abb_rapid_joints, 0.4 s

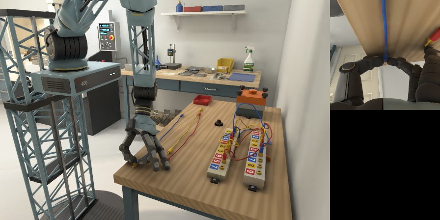R joints 27 54 27 142 68 -56 -67, 442 -150 890, 8 -53 -85, 98 -10 16, 6, tips 0 -15 156, 30 108 169, 0 14 160, -30 99 175. Torso joints 649. Base. Camera 775 -762 1350, -32 88 -35, 94 34 0
MoveAbsJ [27.4,53.8,26.7,142.1,68.4,-56.5,-66.7], vmax, fine, tool0;
g_MoveTo 5.6;
Set_thumb [0.0,-14.8,156.4];
Set_index [30.3,108.5,169.4];
Set_middle [0.0,14.1,159.9];
Set_ring [-30.3,99.1,174.5];
Set_torso [648.8];
Set_base [0.0,0.0,0.0];

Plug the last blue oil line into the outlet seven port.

MoveAbsJ [28.2,49.8,28.3,143.3,72.1,-55.4,-70.0], vmax, fine, tool0;
g_MoveTo 0.0;
Set_thumb [0.0,-5.7,151.4];
Set_index [30.3,96.6,176.0];
Set_middle [0.0,-2.9,149.9];
Set_ring [-30.3,90.8,178.1];
Set_base [-0.1,0.0,0.0];
